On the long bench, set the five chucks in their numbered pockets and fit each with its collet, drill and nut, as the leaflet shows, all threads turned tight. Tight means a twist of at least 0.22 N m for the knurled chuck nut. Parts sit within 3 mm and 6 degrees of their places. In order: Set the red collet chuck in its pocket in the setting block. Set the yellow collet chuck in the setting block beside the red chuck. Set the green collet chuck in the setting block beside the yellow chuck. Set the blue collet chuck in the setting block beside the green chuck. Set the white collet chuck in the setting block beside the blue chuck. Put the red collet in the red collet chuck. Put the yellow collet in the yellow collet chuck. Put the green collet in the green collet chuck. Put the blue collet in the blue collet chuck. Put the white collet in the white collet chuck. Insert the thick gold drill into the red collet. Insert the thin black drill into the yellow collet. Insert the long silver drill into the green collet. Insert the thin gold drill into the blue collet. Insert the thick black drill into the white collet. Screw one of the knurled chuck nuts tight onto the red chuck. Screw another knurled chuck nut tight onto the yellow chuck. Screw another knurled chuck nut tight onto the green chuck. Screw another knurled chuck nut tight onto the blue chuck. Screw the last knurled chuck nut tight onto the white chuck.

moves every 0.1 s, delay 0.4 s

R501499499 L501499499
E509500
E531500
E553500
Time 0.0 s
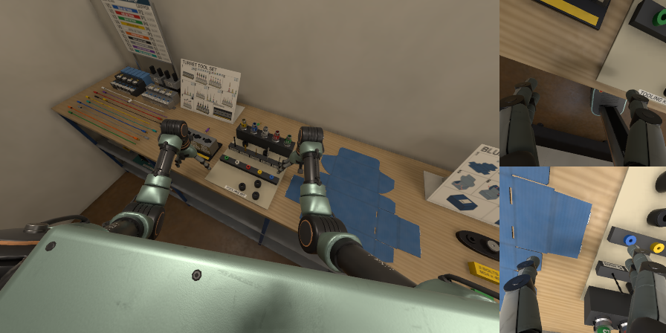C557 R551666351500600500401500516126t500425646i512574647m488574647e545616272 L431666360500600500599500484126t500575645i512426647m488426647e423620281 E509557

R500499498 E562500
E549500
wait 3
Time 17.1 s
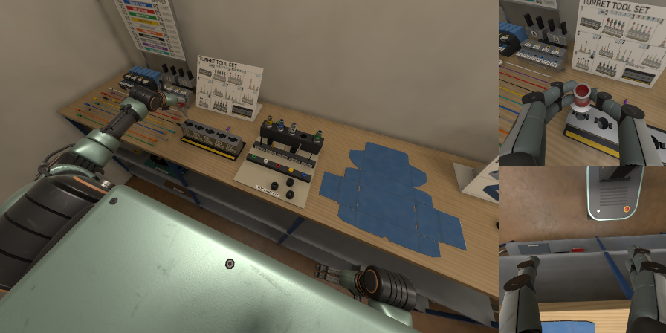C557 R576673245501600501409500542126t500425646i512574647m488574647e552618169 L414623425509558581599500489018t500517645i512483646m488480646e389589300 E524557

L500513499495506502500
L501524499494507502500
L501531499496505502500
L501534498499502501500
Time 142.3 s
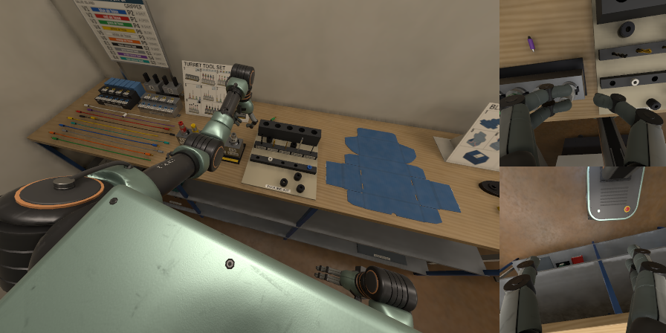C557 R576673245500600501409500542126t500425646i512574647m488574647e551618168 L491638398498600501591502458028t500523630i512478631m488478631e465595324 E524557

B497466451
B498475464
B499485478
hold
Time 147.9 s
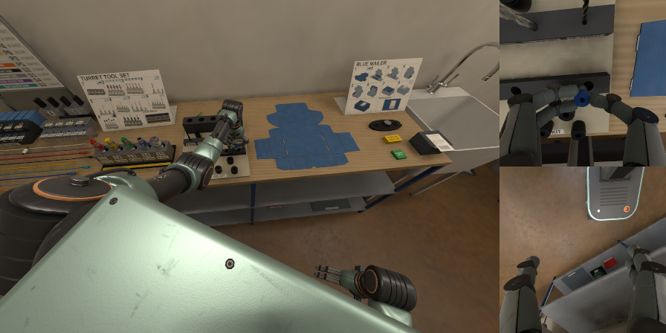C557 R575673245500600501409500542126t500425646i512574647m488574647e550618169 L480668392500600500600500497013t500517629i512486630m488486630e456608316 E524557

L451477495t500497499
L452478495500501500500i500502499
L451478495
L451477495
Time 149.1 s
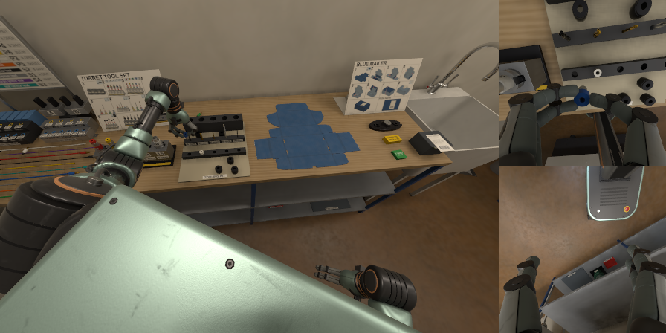C557 R575673245500600501409500542126t500425646i512574647m488574647e551618169 L422642387500600500600500493013t500517629i512487631m488487631e407600311 E524557

L493495498
hold
L500498499
hold
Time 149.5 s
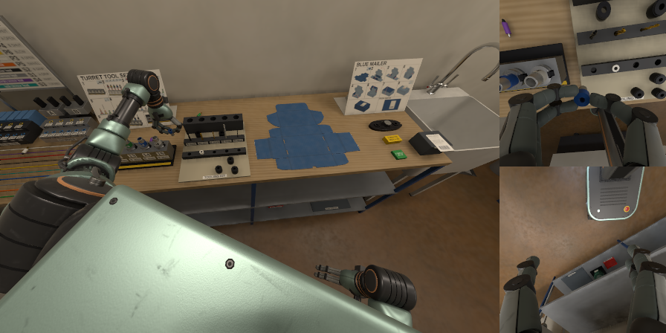C557 R576673246500600501409500542126t500425646i512574647m488574647e551618169 L409637386500600499600500493013t500517629i512487631m488487631e397591309 E524557

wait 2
L501498498
B501501501
B505508511
B513520528
B520532545
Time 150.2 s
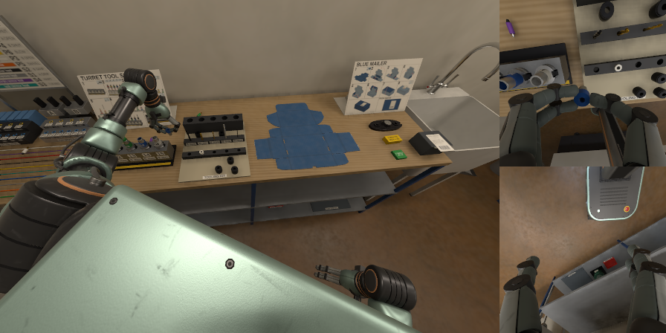C557 R576673246500600501409500542126t500425646i512574647m488574647e551618169 L407636386500600499600500493013t500517629i512487631m488487631e395590309 E524557

L495505505500500499500 B524537552
B522534548
B516525535
B507511516
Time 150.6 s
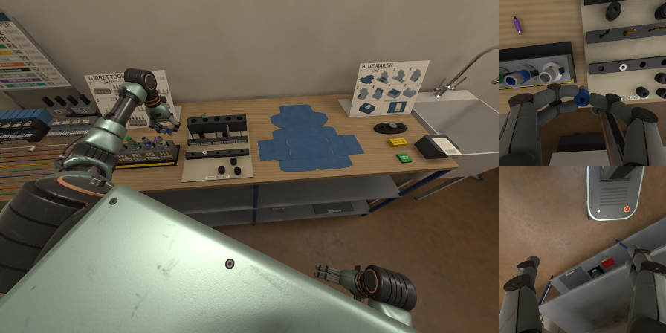C556 R575673247500600501409499542126t500425646i512574647m488574647e549618172 L407634387499600500600501493013t500517629i512487631m488487631e393590311 E524557

hold
hold
L503495495
hold
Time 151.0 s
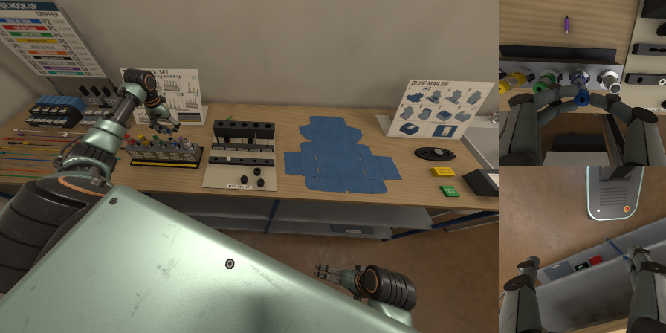C557 R576672244501600500409501542126t500425646i512574647m488574647e553618166 L408638385501600499600499493013t500517629i512487631m488487631e397589305 E524557

hold
hold
hold
hold
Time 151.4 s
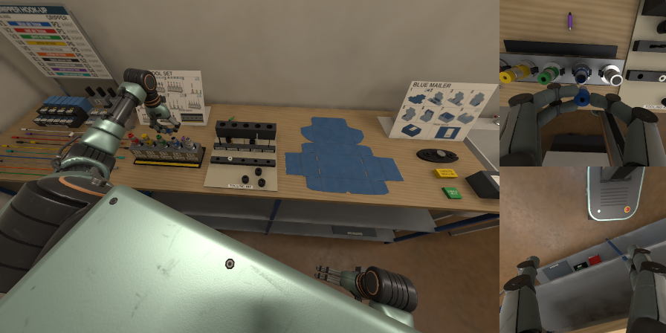C556 R575673246500600501409500542126t500425646i512574647m488574647e550618171 L407634386500600501600501493013t500517629i512487631m488487631e393589310 E524557

hold
L501499498
L500504500500500501500
L501507500500500502500
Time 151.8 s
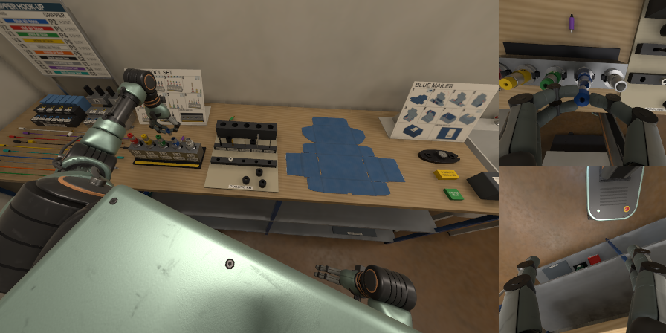C557 R576673245501600501409500542126t500425646i512574647m488574647e552618168 L408636386500600500600500493013t500517629i512487631m488487631e396589307 E524557

L502510499499500502500
L503510498499500502500
L503507497
L501504497
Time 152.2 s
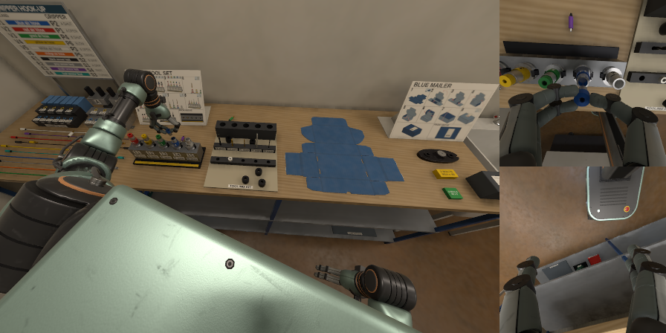C557 R575673246500600501409500542126t500425646i512574647m488574647e551618170 L407636386499600500600501493013t500517629i512487631m488487631e395590309 E524557

hold
hold
hold
L501498499
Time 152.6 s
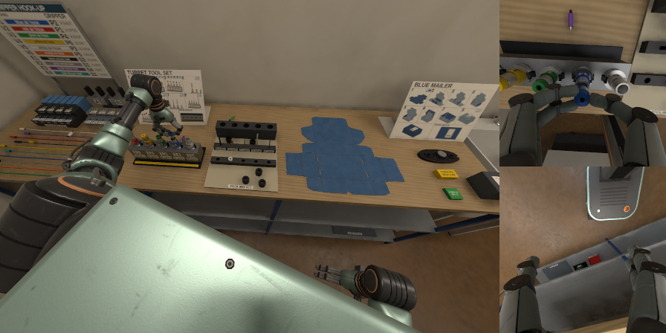C557 R575673245500600501409500542126t500425646i512574647m488574647e551618169 L408641386497600499600503493013t500517629i512487631m488487631e398593308 E524557

hold
hold
hold
hold
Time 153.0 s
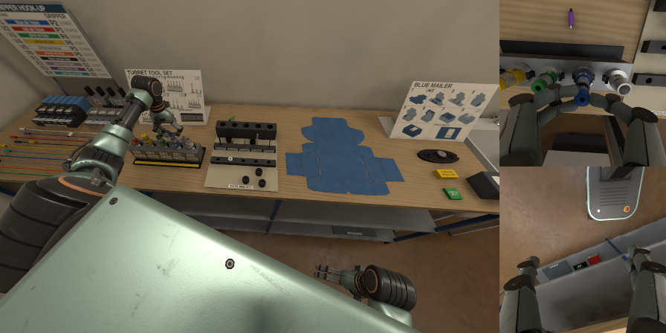C557 R576673245500600501409500542126t500425646i512574647m488574647e551618169 L408642386497600499600503493013t500517629i512487631m488487631e398593308 E524557

L500501499501500501500
L499503499
L500505499
L500505499m500503498
L501504499
hold
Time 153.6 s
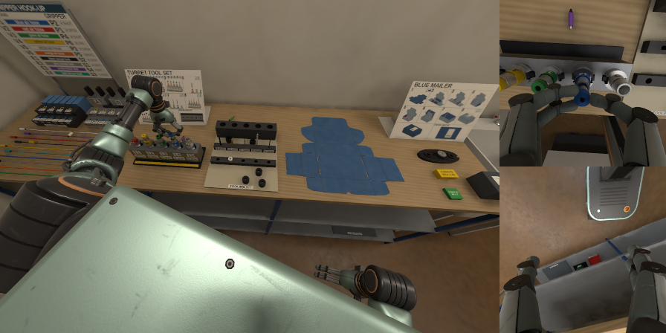C557 R575673246500600501409500542126t500425646i512574647m488574647e551618169 L408642386497600499600503493013t500517629i512487631m488487631e398593308 E524557

hold
hold
hold
hold
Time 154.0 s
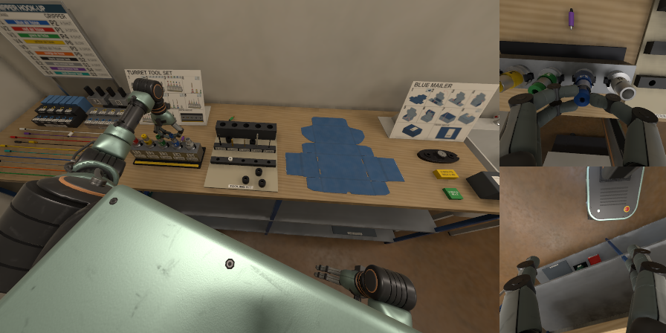C557 R575673246500600501409500542126t500425646i512574647m488574647e551618169 L408644386496600500600504493013t500517629i512487631m488487631e398594308 E524557

hold
hold
hold
L501498498
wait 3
L501501499
L501503499
L500505498
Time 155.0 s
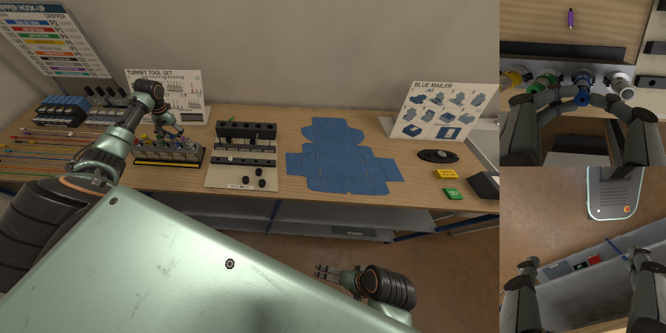C557 R575673245500600501409500542126t500425646i512574647m488574647e551618169 L408644386496600500600504493013t500517629i512487631m488487631e398594308 E524557

L500505498
L500503498
hold
hold
Lt500499499
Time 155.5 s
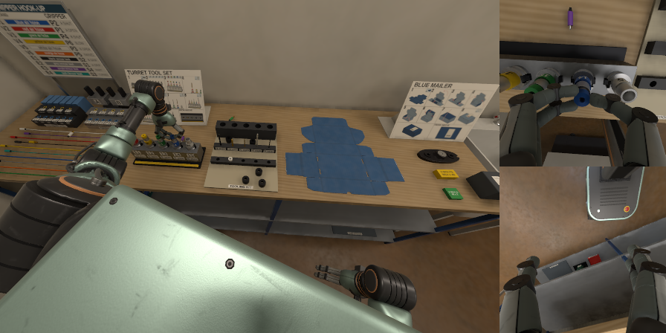C557 R575673246500600501409500542126t500425646i512574647m488574647e551618169 L408646386496600500600504493013t500517629i512487631m488487631e399595308 E524557

Lt500499500i500501500m500501500
Lt500501500i500499500m500499500
Lt500502500i500498500m500498500
Lt500504500i500496500m500496500
Lt500505500i500495500m500495500
Li500493500m500493500
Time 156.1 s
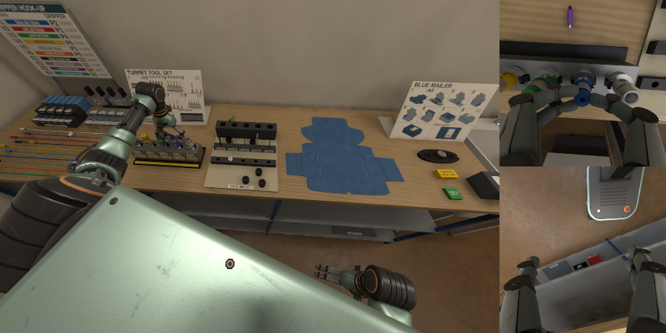C557 R575673246500600501409500542126t500425646i512574647m488574647e551618169 L408647386496600500600504493013t500517629i512487631m488487631e399595308 E524557

Lm500495500
hold
hold
L501498499
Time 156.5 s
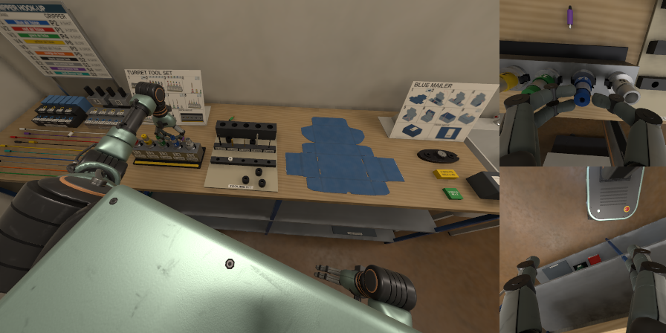C557 R575673246500600501409500542126t500425646i512574647m488574647e551618169 L408647386496600500600504493022t500521630i512482631m488482631e399595308 E524557

L501493499
L502488499
L506486500
L513488502501500499500
L525492506502500498500
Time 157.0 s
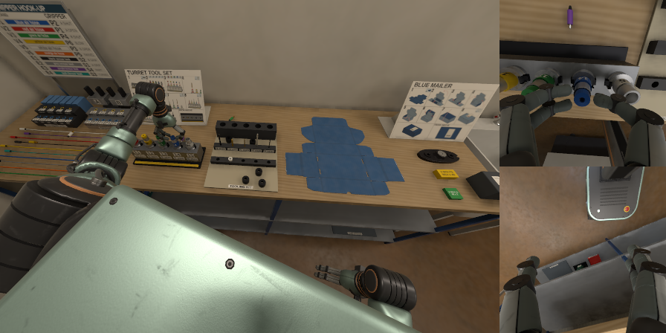C557 R575673246500600501409500542126t500425646i512574647m488574647e551618169 L408647386496600500600504493028t500523629i512478631m488478631e399595308 E524557

L534496509502500498500
L539498511502499497500
L538499511503499497500
L532499508
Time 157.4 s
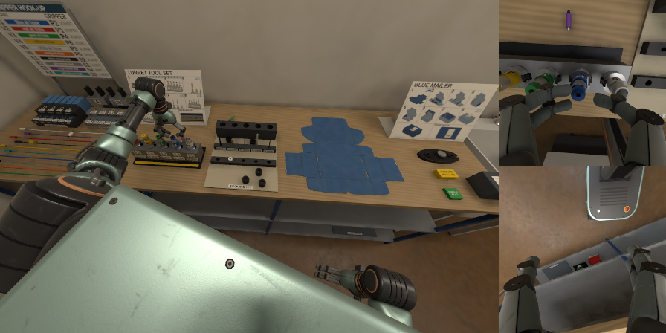C557 R576673246500600501409500542126t500425646i512574647m488574647e551618170 L411643387497600500600503493028t500523630i512478631m488478631e400595309 E524557

L525498506502500499500
L516498504
L510499502501500499500
L505499500
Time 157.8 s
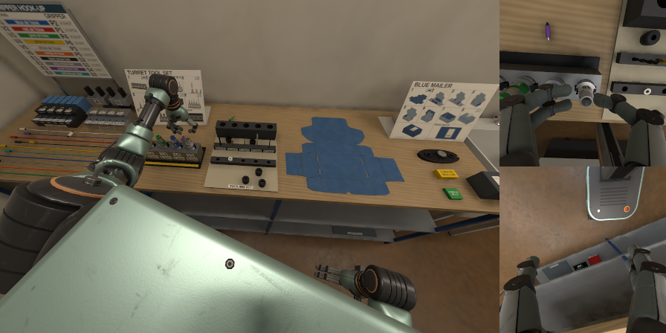C557 R575673245500600501409500542126t500425646i512574647m488574647e551618169 L425642391501600503600500494028t500523630i512478631m488478631e410599313 E524557

hold
hold
L500499499 B499500499
B491500491
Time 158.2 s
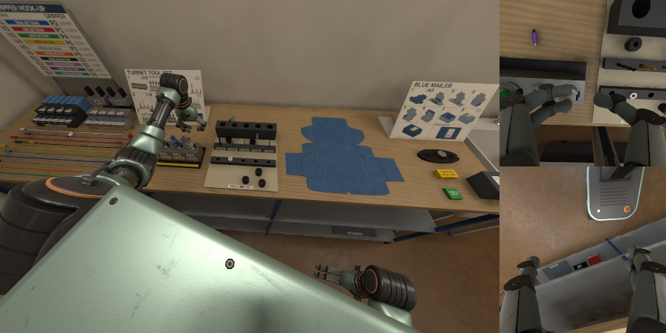C557 R575673245500600501409500542126t500425646i512574647m488574647e551618169 L433642394502600505600499494028t500523630i512478631m488478631e416601315 E524557

B476499478
B460498464
B450497456
B448498453
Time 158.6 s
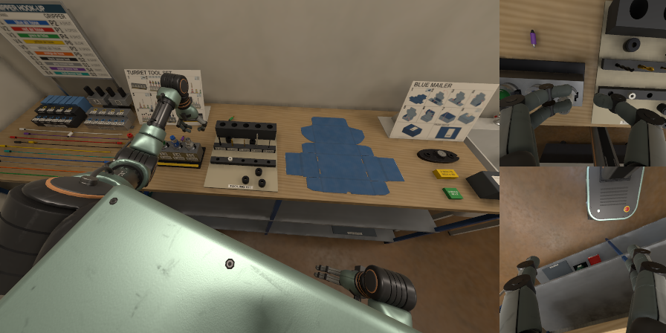C557 R575673245500600501409500542126t500425646i512574647m488574647e551618169 L433642394502600505600498494028t500523630i512478631m488478631e416601315 E524557

B456498460
B470499472
B488499488
hold
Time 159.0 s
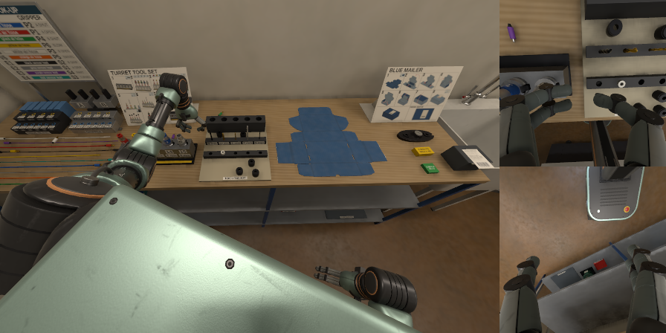C557 R575673244500600501409500542126t500425646i512574647m488574647e552617171 L433642393502600505600498494028t500523630i512478631m488478631e414601315 E524557

hold
hold
hold
hold
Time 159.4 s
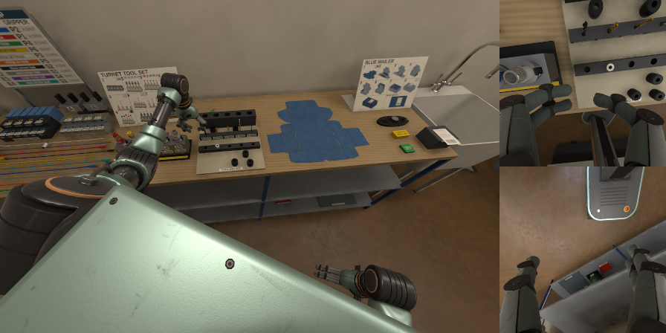C556 R576673247501600502409500542126t500425646i512574647m488574647e552618172 L434641396502600506600498494028t500523630i512478631m488478631e418602318 E524557

hold
hold
hold
hold
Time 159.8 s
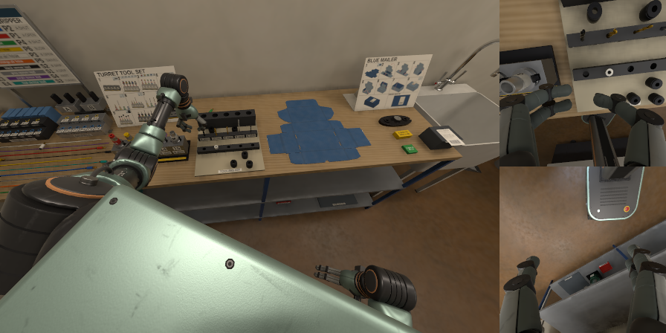C557 R575673245500600501409500542126t500425646i512574647m488574647e550618169 L433642394502600505600498494028t500523630i512478631m488478631e416601314 E524557

L501500499
L504504498
L510511498
L520523500498499501500
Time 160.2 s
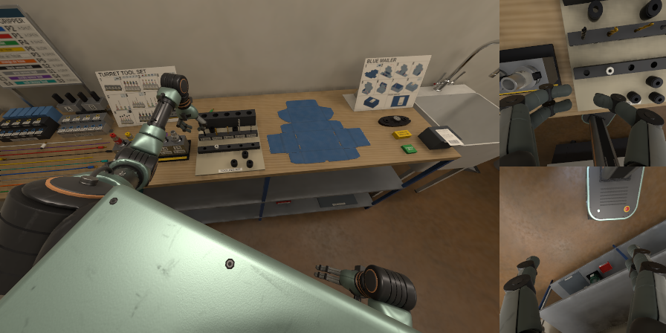C557 R575673245500600501409500542126t500425646i512574647m488574647e551618169 L434642394502600505600498494028t500523630i512478631m488478631e416601315 E524557

L528534502
L534540504498498501500
L533539503498498501500
L528536501498499501500
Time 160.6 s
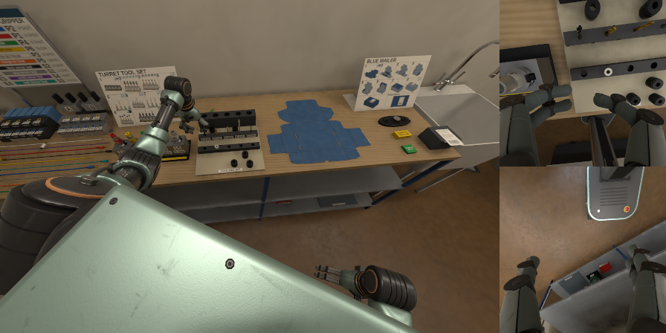C557 R575673246500600501409500542126t500425646i512574647m488574647e551618170 L436646395502600505600498494028t500523630i512478631m488478631e419603315 E524557

L521532500499499501500
L512528500
L505524500
L500516500
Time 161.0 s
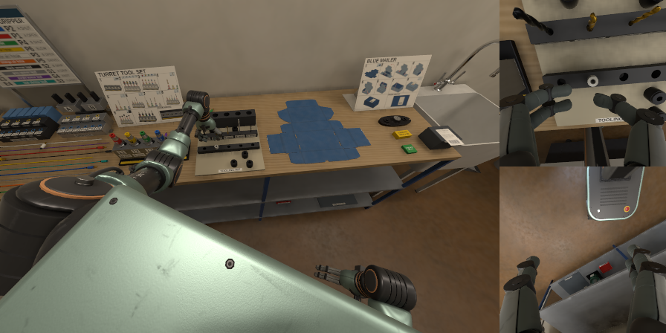C557 R575673245500600501409500542126t500425646i512574647m488574647e550618169 L449663396501600501600499496028t500523630i512478631m488478631e433606317 E524557

L499510499
hold
L500500498
hold
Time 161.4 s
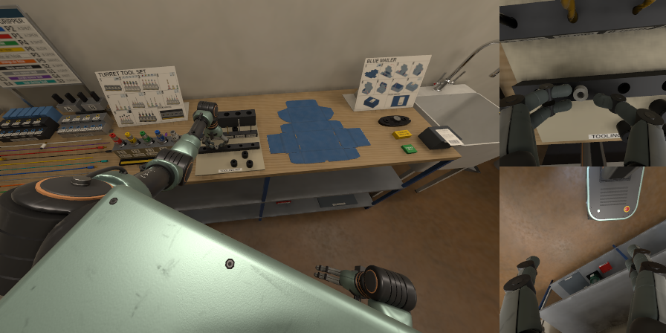C557 R575673245500600501409500542126t500425646i512574647m488574647e551618169 L454674396500600500600500497028t500523630i512478631m488478631e441606318 E524557

hold
hold
hold
hold
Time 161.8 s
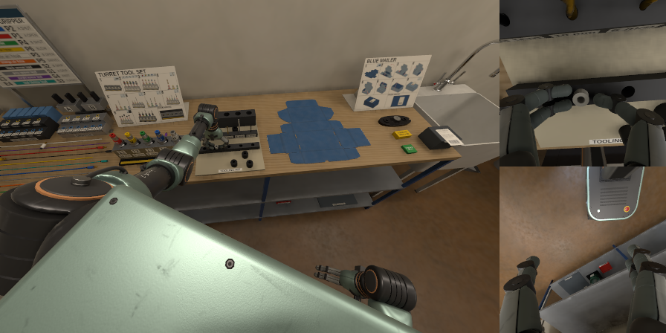C557 R575673245500600501409500542126t500425646i512574647m488574647e551618169 L454676396500600500600500497028t500523630i512478631m488478631e441606318 E524557

Lt500494500i500505500m500505500
hold
Lt500495500i500505500m500505500
Lt500497500i500505500m500505500
Lt500498500i500505500m500505500
Lt500498500i500505500m500505500
Lt500501499i500501499m500501499
Lt500499498i500501498m500502498
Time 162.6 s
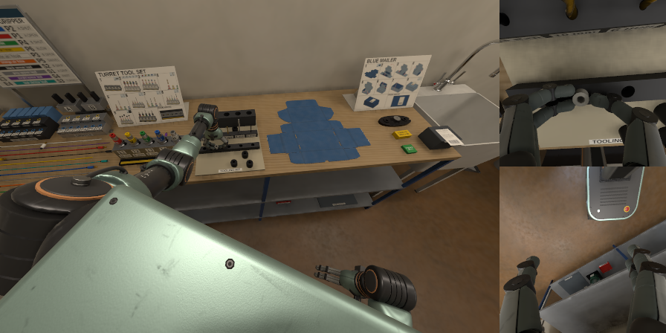C557 R575673245500600501409500542126t500425646i512574647m488574647e551618169 L454676396500600500600500497018t500517630i512482631m488483631e441606318 E524557

L501495499t500498498
L501488499t500496498i500503499m500503499
L500484499t500497499
L500485499
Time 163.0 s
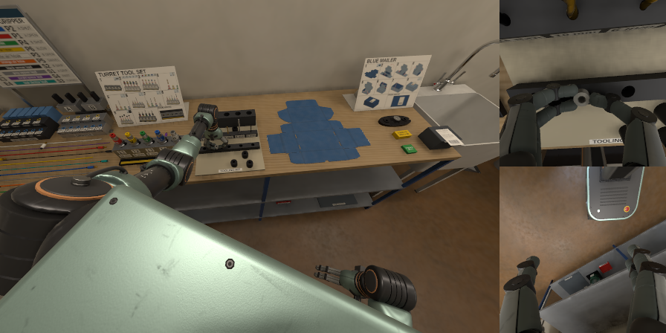C557 R575673245500600501409500542126t500425646i512574647m488574647e551618169 L454676396500600500600500497014t500517630i512486631m488486631e441606318 E524557

L499488499
L498491499
L495493499
L491491499500499500500
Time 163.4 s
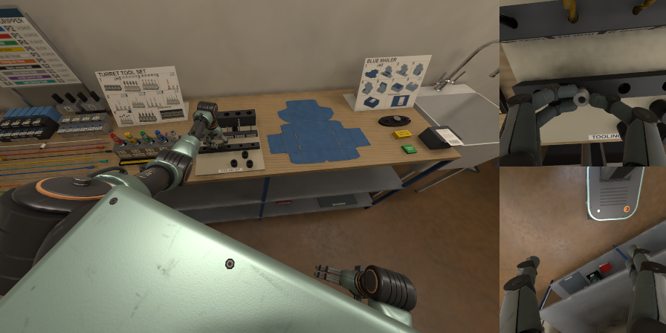C557 R575673245500600501409500542126t500425646i512574647m488574647e551618169 L454673396500600500600500497013t500516629i512486631m488486631e440606318 E524557

L482485499
L469477499500498500500
L460470499500497500500
L455466499500496500500
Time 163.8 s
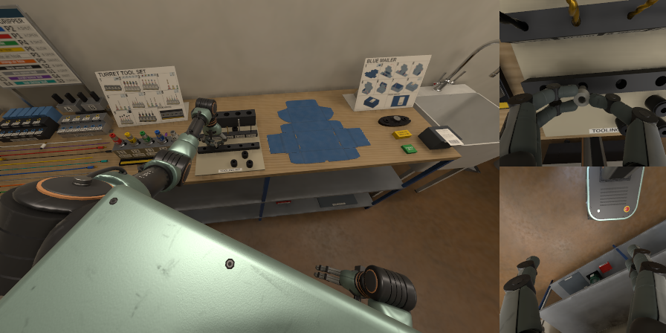C557 R575673245500600501409500542126t500425646i512574647m488574647e551618169 L453669396500600500600500497013t500516629i512486631m488486631e439606318 E524557

L455465499500496500500
L454465499499497500500
L455465499499497500500
L457466499500497500500
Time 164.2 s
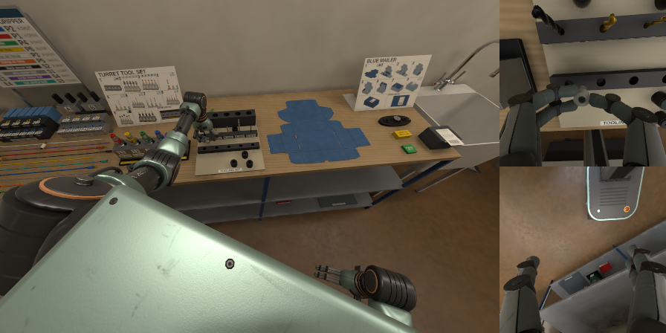C557 R575673245500600501409500542126t500425646i512574647m488574647e551618169 L442661396500600500600500500013t500516629i512486631m488486631e430605317 E524557

L461469499500497500500
L466473499500497500500
L475480499
L485487499500499500500
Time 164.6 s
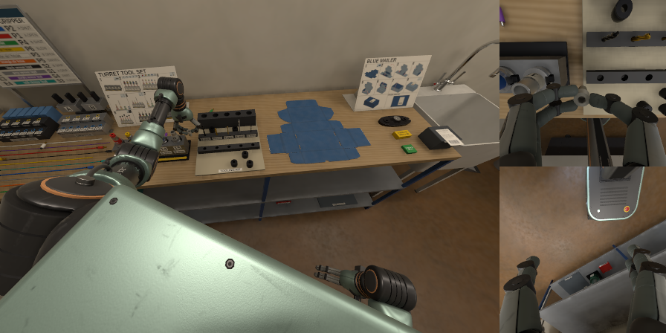C557 R575673245500600501409500542126t500425646i512574647m488574647e551618169 L423647397500600500600500505013t500516629i512486631m488486631e416598318 E524557

L492492499
L495495498
L496498498
L497501498
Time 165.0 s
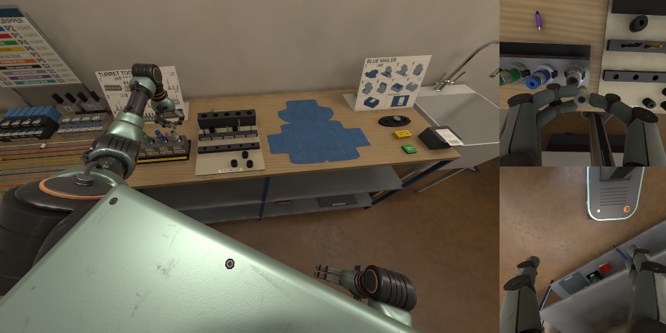C557 R576673245500600501409500542126t500425646i512574647m488574647e551618169 L408636397500600500600500509013t500516629i512486631m488486631e408591318 E524557

L498504499
L500507499
L501508499
L501509498
